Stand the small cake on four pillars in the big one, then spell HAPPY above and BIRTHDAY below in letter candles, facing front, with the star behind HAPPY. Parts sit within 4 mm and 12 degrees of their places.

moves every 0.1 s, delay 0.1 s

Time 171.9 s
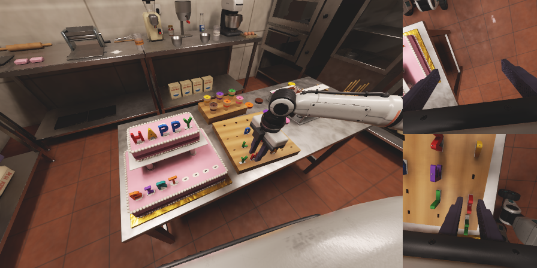C548 R554621327500600500532500405030e617538289 L378559278500600500404500473128e365521211 E485548

R500500500500500500478
hold
hold
hold
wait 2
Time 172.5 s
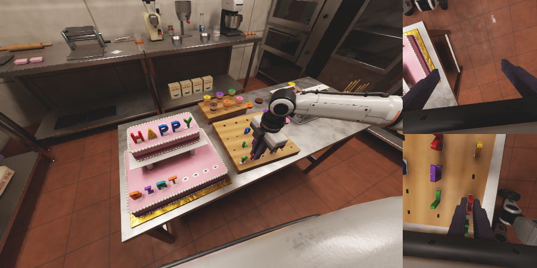C548 R554621327500600500532500405008e617538289 L378559278500600500404500473128e365521211 E485548

hold
R500499500500500500497
R500499500500500500507
R500500500
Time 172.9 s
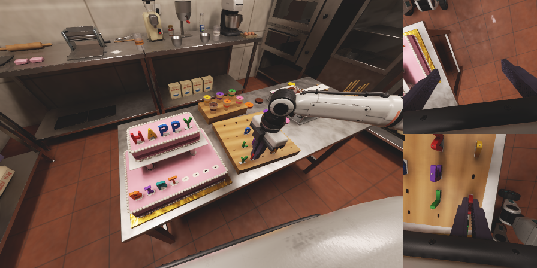C548 R554621327500600500532500405008e617538289 L378559278500600500404500473128e365521211 E485548

hold
hold
hold
hold
R500491500
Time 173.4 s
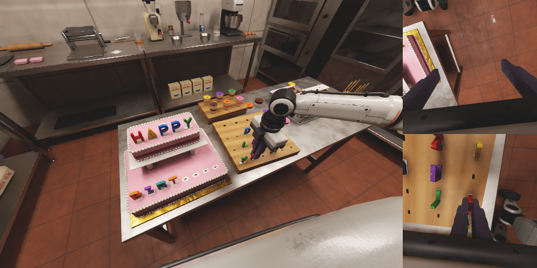C548 R554621327500600500532500405008e617538289 L378559278500600500404500473128e365521211 E485548

R500480500
R499471499
R496466498
R488461495500499500500
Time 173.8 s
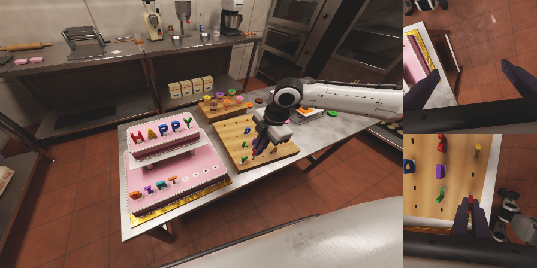C548 R553610327500600500532500405008e617535288 L378559278500600500404500473128e365521211 E485548

R479459492
R469465488499498500500e483488518
R461474485499498500500e477487523
R456483482500498500500e470489526
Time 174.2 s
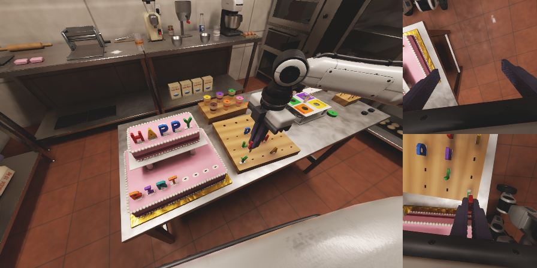C548 R543595323500600500534500406008e613531293 L378559278500600500404500473128e365521211 E485548

R454490482500498500500e468492526
R453496482
R452500482499498501500
R452503481
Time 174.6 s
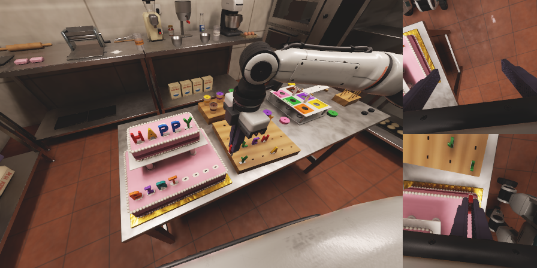C548 R520592313501600500537500407008e594527307 L378559278500600500404500473128e365521211 E485548

R452504482500499501500
R452505482500499501500e453496516
R452506482500498501500
R454506483
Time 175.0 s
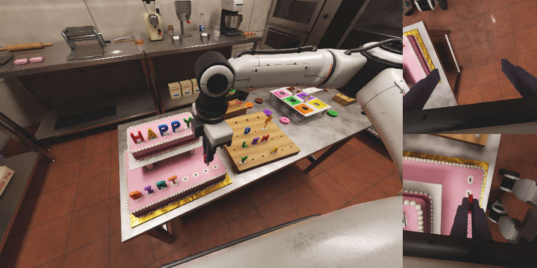C548 R501593306501600500538499408008e578527313 L378559278500600500404500473128e365521211 E485548

R458505484
R468504487
R478503491
R489502496
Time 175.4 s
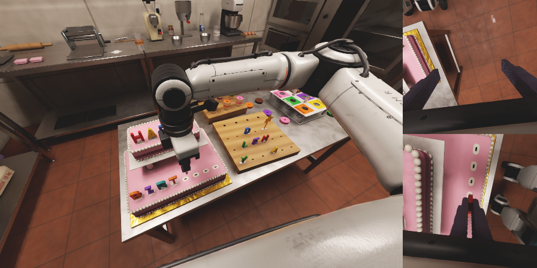C548 R484596299500600500539500408008e557528316 L378559278500600500404500473128e365521211 E485548

hold
hold
hold
R502507501500499499500
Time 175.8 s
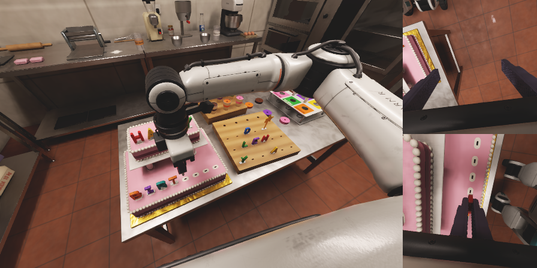C548 R483596299500600500539500408008e556528316 L378559278500600500404500473128e365521211 E485548

R503514501
R502516501
R502516501
R501516500
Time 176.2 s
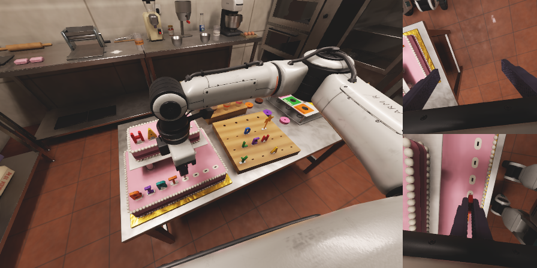C548 R484602300501600500540500408008e557531316 L378559278500600500404500473128e365521211 E485548

R500516500
R500515500
R500513500
R500508500
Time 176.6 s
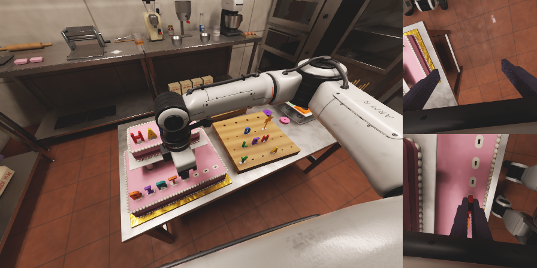C548 R484609300501600500540500408008e557535316 L378559278500600500404500473128e365521211 E485548

hold
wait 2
R500499500500500500522
hold
hold
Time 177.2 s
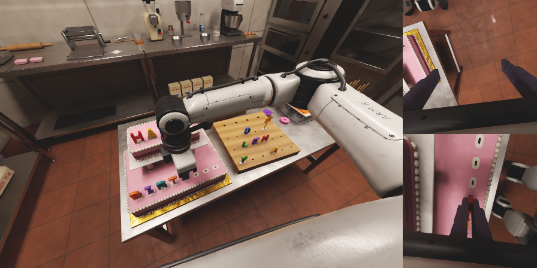C548 R484610300501600500540500408008e556535316 L378559278500600500404500473128e365521211 E485548

hold
hold
hold
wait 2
R501490500e502492501
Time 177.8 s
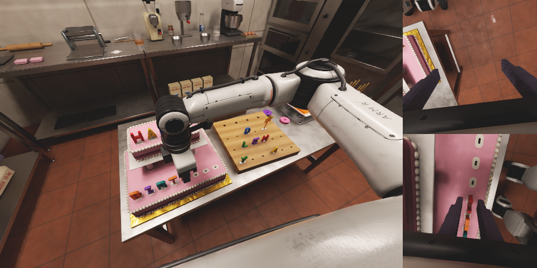C548 R484609300501600500540500408030e557535316 L378559278500600500404500473128e365521211 E485548

R503478501500500501500e505485500 Le500499498
R510468505
R519462510500501500500
R528466517500502500500
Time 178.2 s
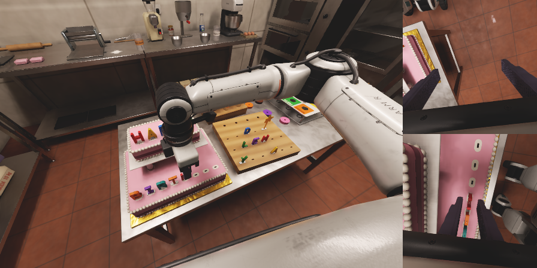C548 R487599301500600500540500408030e563528316 L378559278500600500404500473128e365521211 E485548

R536475523
R540484529499502499500
R540491533500502499500
R538498536500502499500e536499489
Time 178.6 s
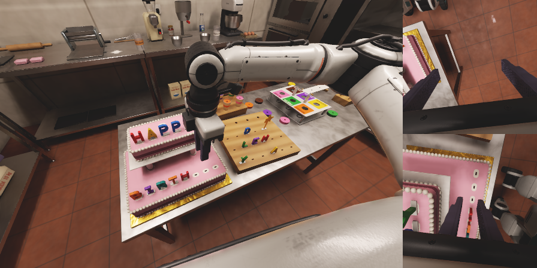C548 R501589310499600500537500407030e576526314 L378559278500600500404500473128e365521211 E485548

R538502537500502499500
R537505537
R536509537500501500500
R536512537501502500500
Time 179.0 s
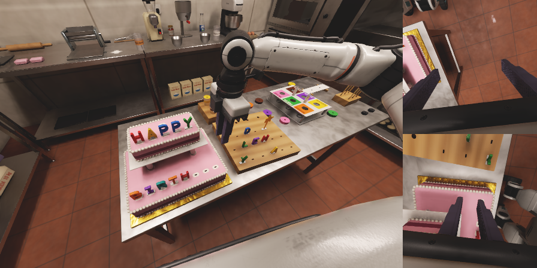C548 R517589327500600499535499406030e590527309 L378559278500600500404500473128e365521211 E485548

R536515537
R535518536
R534521535500501500500e510506494
R533524533e507506496
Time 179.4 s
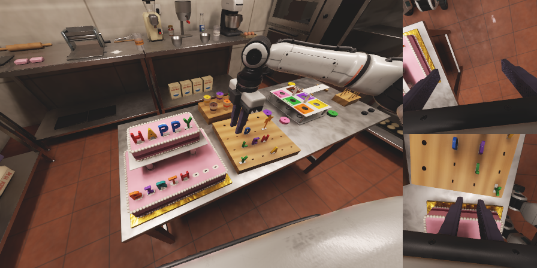C548 R535597345500600499533499406030e599532304 L378559278500600500404500473128e365521211 E485548

R532525533501501499500e504508498
R531526531
R529525529
R522520522
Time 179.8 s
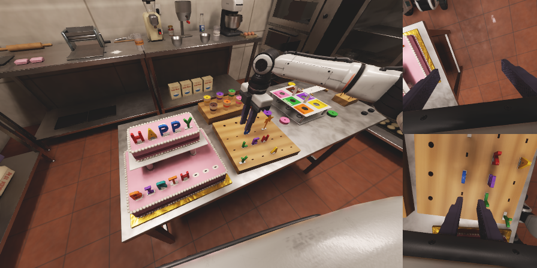C548 R549608359500600499532499405030e599536304 L378559278500600500404500473128e365521210 E485548

R515513514
R507506508
hold
hold
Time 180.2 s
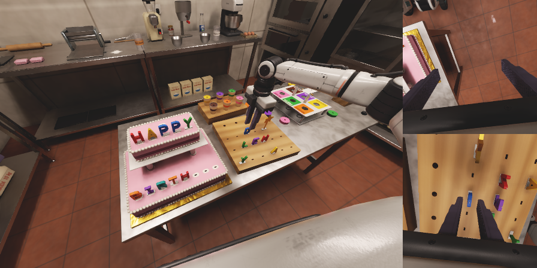C548 R555613364500600499532499405030e599538304 L378559278500600500404500473128e365521210 E485548

hold
R499508500
R499516499
R500518499
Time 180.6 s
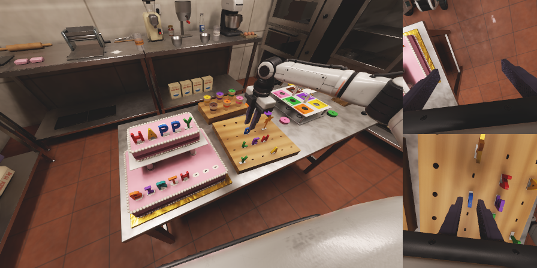C548 R555616364500600500532500405030e599539304 L378559278500600500404500473128e365521211 E485548

R500516499
R499509500
R499503500
hold
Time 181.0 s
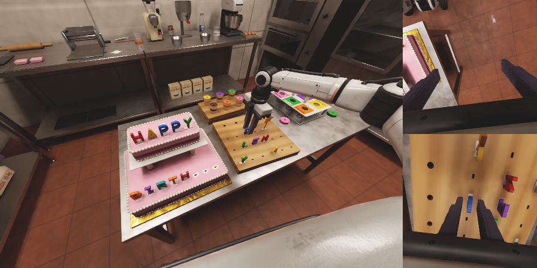C548 R555621364500600500532500405030e598541304 L378559278500600500404500473128e365521210 E485548

R501500500500500500478
R501500500
hold
hold
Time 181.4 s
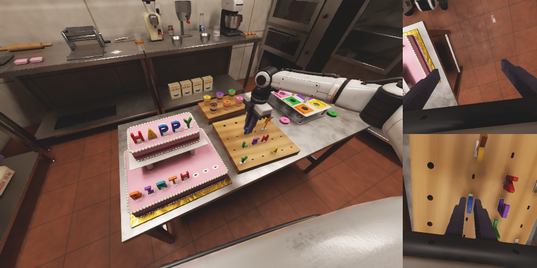C548 R555621364500600500532500405008e598541304 L378559278500600500404500473128e365521211 E485548

hold
hold
R500490500500500500497
R500481500500500500506
R498475499e502487500
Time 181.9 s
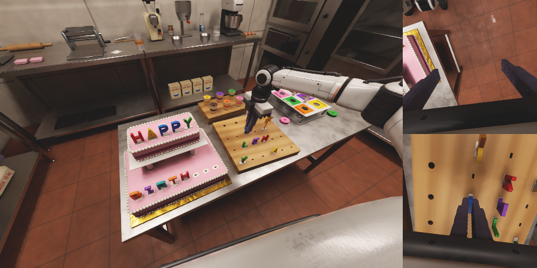C548 R555617364500600500532500405008e599539304 L378559278500600500404500473128e365521211 E485548

R496472496
R491468490
R483465483500499500500
R476468476500498500500
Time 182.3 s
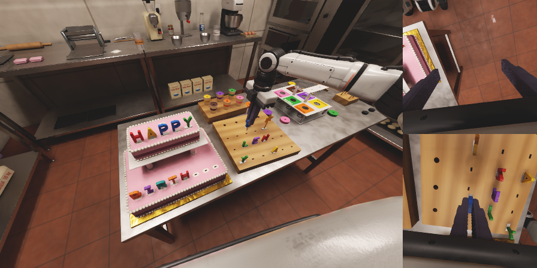C548 R550603360500600501533501406008e600533303 L378558278500600500404500473128e365520211 E485548

R471473471499498500500
R467480467
R465485465499499500500e493490504
R465490465499498500500
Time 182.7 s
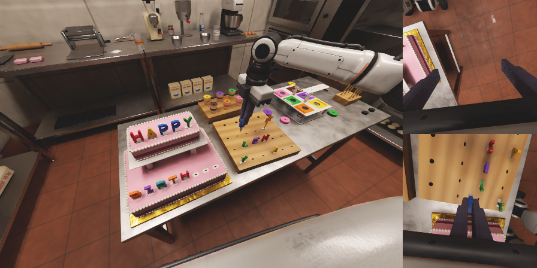C548 R538594348500600500535500406008e600530304 L378559278500600500404500473128e365521211 E485548

R464494465499498501500
R464498464499498501500
R464499464
R464501464499499500500
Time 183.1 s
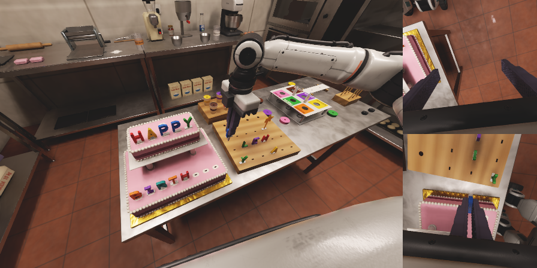C548 R521592330500600500537500407008e592528308 L378559278500600500404500473128e365521211 E485548

R463502464e475496511
R463503465500499500500
R463504466500499501500
R464506468500499501500
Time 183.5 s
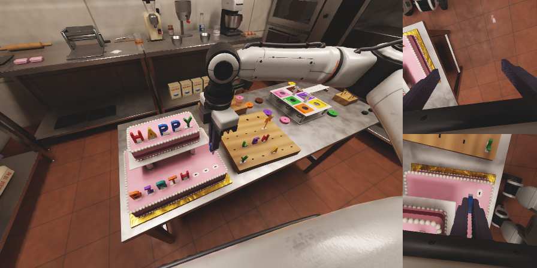C548 R504593314500600500539500408008e579527313 L378559278500600500404500473128e365521211 E485548

R466507470
R474506477499499500500
R482504485
R491502492
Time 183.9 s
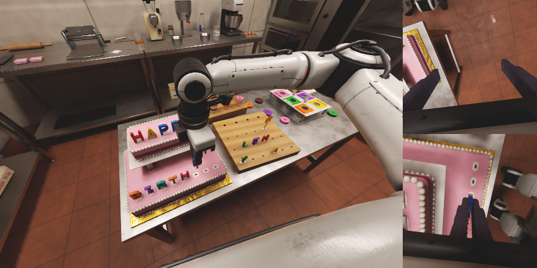C548 R493595304501600500540499408008e567528315 L378559278500600500404500473128e365521211 E485548

hold
hold
hold
R502507501
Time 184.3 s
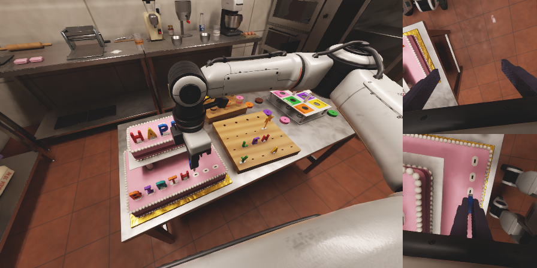C548 R492595303500600500540500408008e566528315 L378559278500600500404500473128e365521211 E485548

R503514502
R503517501
R501516500501500501500e502505500
R500516500
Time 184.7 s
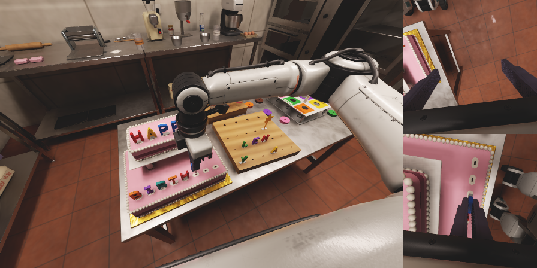C548 R493601303500600500540500408008e567531315 L378559278500600500404500473128e365521211 E485548

R501516500
R501515500
R500512500
R500508500
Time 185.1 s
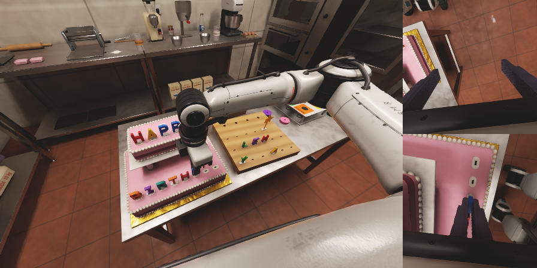C548 R493609303500600500540501408008e567534316 L378560278500600500404500473128e365521210 E485548

hold
hold
R500500500500500500522
hold
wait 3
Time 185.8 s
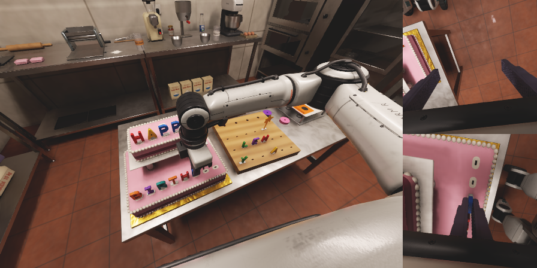C548 R493610303499600500540501408008e567535316 L378559278500600500404500473128e365521210 E485548

hold
hold
hold
R501490500
R503480501499500499500
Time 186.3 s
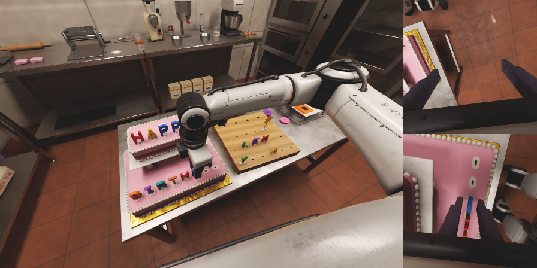C548 R493610303500600500540500408030e567535316 L378559278500600500404500473128e365521210 E485548

R509470505
R518465508500501500500
R529468512500502500500
R538477515500502500500e538489489
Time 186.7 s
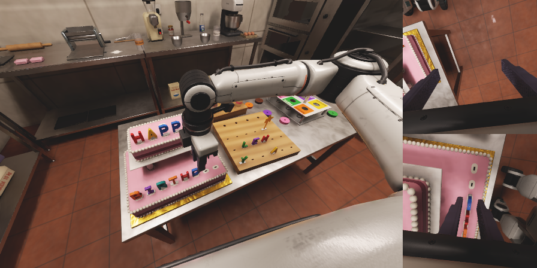C548 R499596306500600500539500408030e576528314 L378560278500600500404500473128e365521210 E485548

R543486517e543492485
R545493517500502500500
R546500517
R547506516500502499500
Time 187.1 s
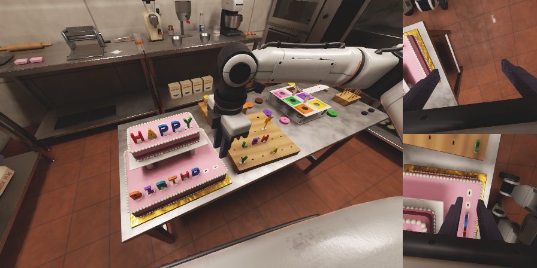C548 R518590313499600500536500407030e596527306 L378559278500600500404500473128e365521211 E485548

R546509516
R545511516500501499500
R545514516500502499500
R545516517
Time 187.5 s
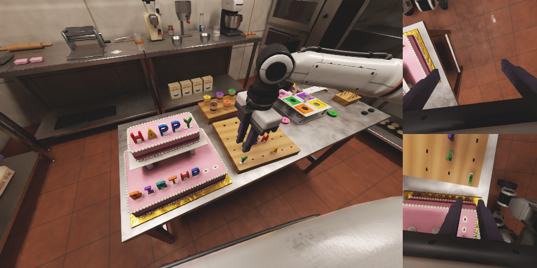C548 R536594320500600500535500406030e608530298 L378559278500600500404500473128e365521211 E485548

R544518516
R543519516500501500500e519503475
R542520516
R542520516
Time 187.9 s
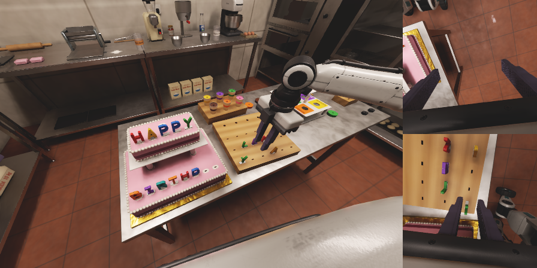C548 R556602327500600499533500406030e619533286 L378559278500600500404500473128e365521211 E485548

R540521515
R537519514
R529515510
R519510507
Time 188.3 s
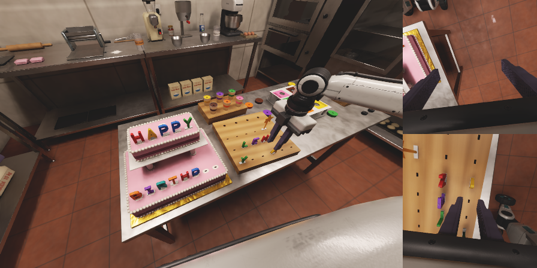C548 R573611334499600499533500405030e624535279 L378559278500600500404500473128e365521210 E485548

R509505503
R503501501
hold
hold
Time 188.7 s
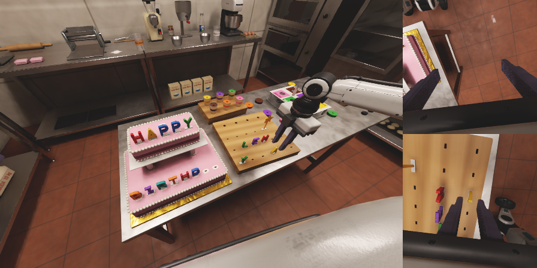C548 R579614335500600500533500405030e625536277 L378559278500600500404500473128e365521210 E485548

R499508500
R499516500
R500518499
R500515499
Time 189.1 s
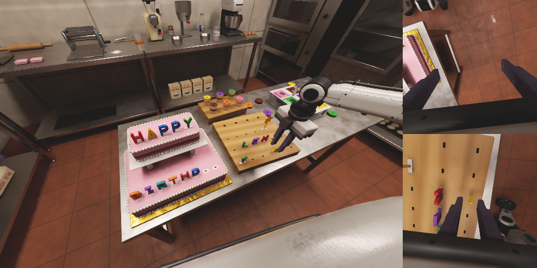C548 R579619335500600499532500405030e625537278 L378559278500600500404500473128e365521210 E485548

R500509500
R500503500
hold
R500500500500500500478
R500500500
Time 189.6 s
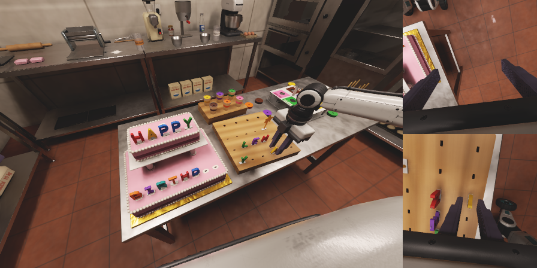C548 R579621335500600500532500405030e624537278 L378559278500600500404500473128e365521211 E485548

hold
hold
hold
hold
hold
